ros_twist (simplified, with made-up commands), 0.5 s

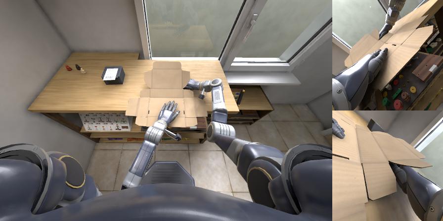R 658 -137 754, 22 31 -93, 54 75 38, 28, tips 56 104 74, 26 141 100, 5 153 102, -18 145 97, -39 120 89. L 426 -24 750, 33 -12 -94, -88 33 -35, 33, tips 56 -104 74, 26 -146 94, 4 -157 98, -18 -147 94, -40 -123 86. Base. Head 0 58. Camera 100 0 1377, 53 0 -85, 0 -100 0

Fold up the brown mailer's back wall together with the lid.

right_twist: {linear: {x: -0.036, y: 0.013, z: 0.055}, angular: {x: -0.05, y: 0.03, z: 0.56}}
right_gripper: {position: 0.028}
right_thumb: {thumb_x: 0.000, thumb_y: 0.000, thumb_z: 0.000}
right_index: {index_x: 0.000, index_y: 0.000, index_z: 0.000}
right_middle: {middle_x: 0.000, middle_y: 0.000, middle_z: 0.000}
right_ring: {ring_x: 0.000, ring_y: 0.000, ring_z: 0.000}
right_little: {little_x: 0.000, little_y: 0.000, little_z: 0.000}
left_twist: {linear: {x: 0.000, y: 0.000, z: 0.000}, angular: {x: 0.00, y: 0.00, z: 0.00}}
left_gripper: {position: 0.017}
left_thumb: {thumb_x: 0.000, thumb_y: 0.000, thumb_z: 0.000}
left_index: {index_x: 0.002, index_y: -0.002, index_z: -0.006}
left_middle: {middle_x: 0.001, middle_y: 0.006, middle_z: 0.005}
left_ring: {ring_x: 0.000, ring_y: 0.001, ring_z: 0.003}
left_little: {little_x: 0.000, little_y: 0.001, little_z: -0.002}
cmd_vel: {linear: {x: 0.000, y: 0.000}, angular: {z: 0.000}}
head: {pan: 0.00, tilt: 0.00}
